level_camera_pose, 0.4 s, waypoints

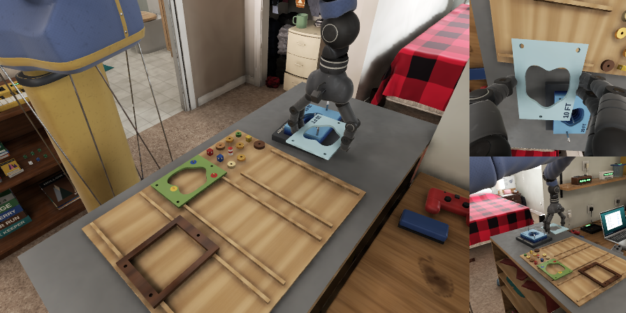R 209 458 651, 0 100 1, -77 -1 64, 113, tips 0 -69 177, 15 67 178, -15 67 179. Camera 1438, -2 63 78, 100 4 0
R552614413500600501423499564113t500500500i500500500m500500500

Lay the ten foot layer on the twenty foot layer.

R556615447500600501420499560098t500532499i500474500m500474500
